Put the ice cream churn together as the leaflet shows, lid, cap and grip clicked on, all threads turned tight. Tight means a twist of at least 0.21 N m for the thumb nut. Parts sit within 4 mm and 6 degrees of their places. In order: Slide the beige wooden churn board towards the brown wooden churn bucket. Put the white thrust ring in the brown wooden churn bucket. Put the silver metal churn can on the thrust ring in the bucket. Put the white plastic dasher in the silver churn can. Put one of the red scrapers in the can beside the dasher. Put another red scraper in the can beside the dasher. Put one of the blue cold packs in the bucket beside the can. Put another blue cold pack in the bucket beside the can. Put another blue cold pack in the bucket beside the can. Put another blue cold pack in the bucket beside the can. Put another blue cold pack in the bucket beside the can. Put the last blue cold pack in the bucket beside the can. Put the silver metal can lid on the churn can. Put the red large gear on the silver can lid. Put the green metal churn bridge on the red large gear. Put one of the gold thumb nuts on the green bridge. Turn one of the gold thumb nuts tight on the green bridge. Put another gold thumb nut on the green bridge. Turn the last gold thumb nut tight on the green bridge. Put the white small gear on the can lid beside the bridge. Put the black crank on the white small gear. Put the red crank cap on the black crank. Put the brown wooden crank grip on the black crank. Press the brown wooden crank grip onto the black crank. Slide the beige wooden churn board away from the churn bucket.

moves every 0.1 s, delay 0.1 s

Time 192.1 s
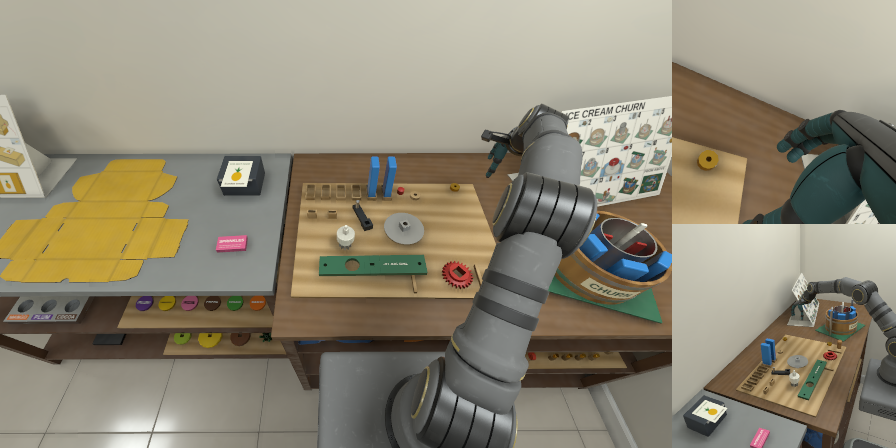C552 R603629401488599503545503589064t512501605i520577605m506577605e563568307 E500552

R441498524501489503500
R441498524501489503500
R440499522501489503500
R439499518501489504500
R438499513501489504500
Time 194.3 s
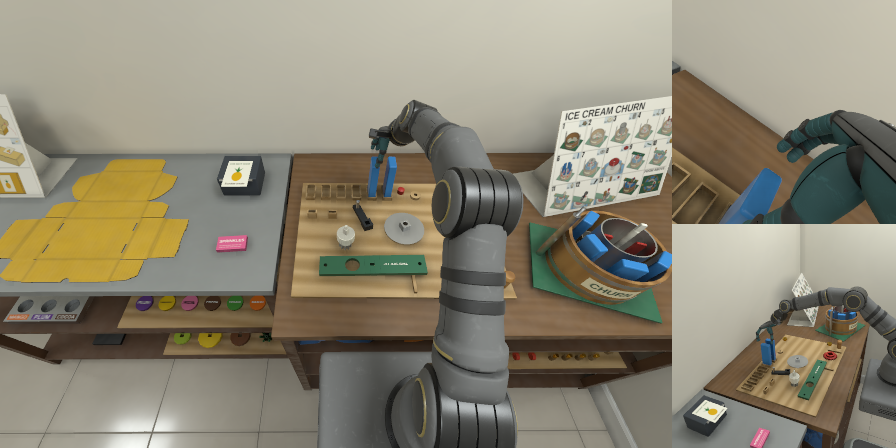C552 R529632415475597500501500600064t512501605i520577605m506577605e545569313 E500552

R501516500
R501516500
R501513500
hold
hold
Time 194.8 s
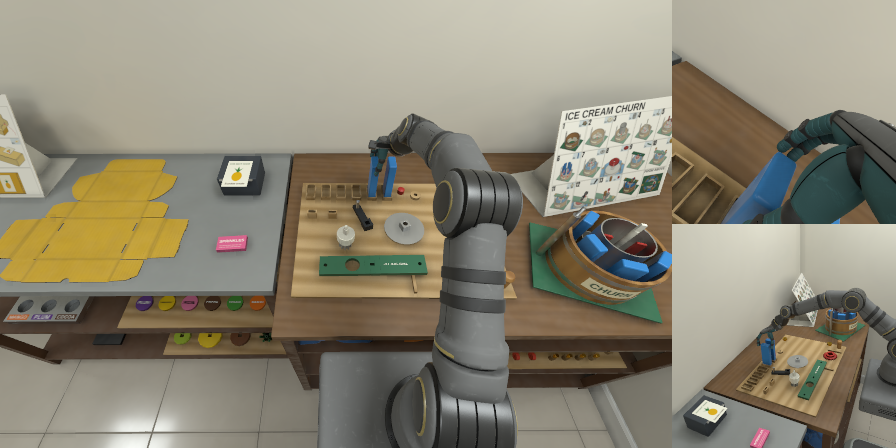C552 R530640415474597501501500600064t512501605i520577605m506577605e546571314 E500552

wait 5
R501500500
hold
hold
Rt500505500i500495500m500494500
Rt500511500i500489500m500489500
Rt500511500i500488500m500488500
Rt500510500i500495500m500495500
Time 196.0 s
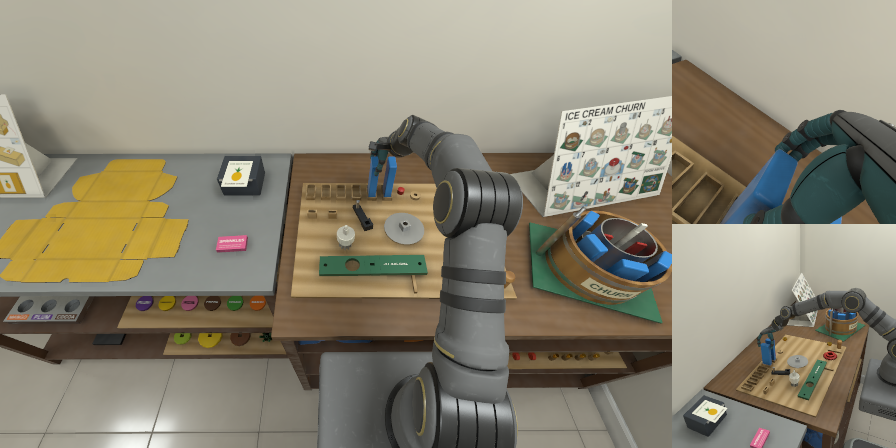C552 R530640415474597501501500600054t512505605i520572605m506572605e546571314 E500552

Rt500499500
Rt501507499i499497499m499497499
Rt501515498i499492499m499492498
Rt502522496i499489498m499489497
R501496499
R501490499t501522496i499487499m500488498
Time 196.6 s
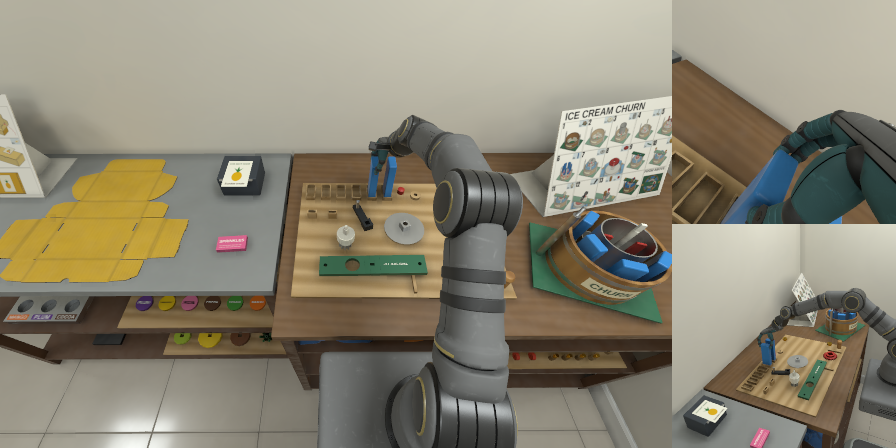C552 R530640415474597501501500600043t513511604i520567605m505567605e546571314 E500552

R501484499
R500482500
R500481500i499488498m500489497
R500481500
R501484500
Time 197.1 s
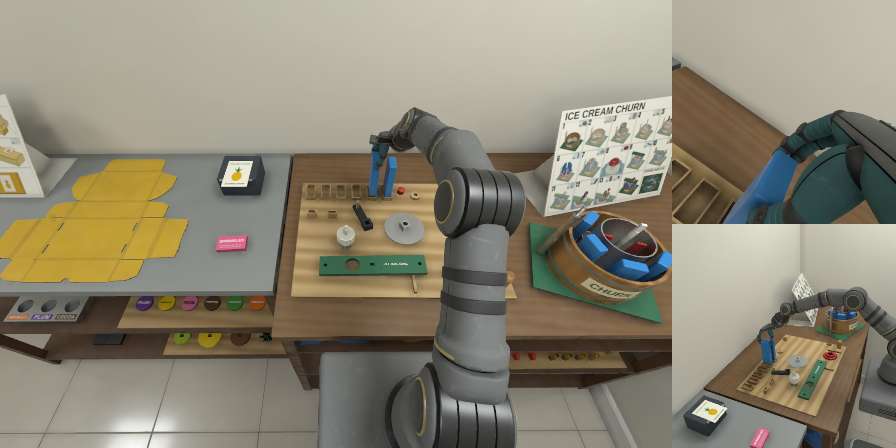C552 R530635415474597500501500600043t512511605i520566606m505566605e546569313 E500552

R501490500
hold
hold
hold
R500489500
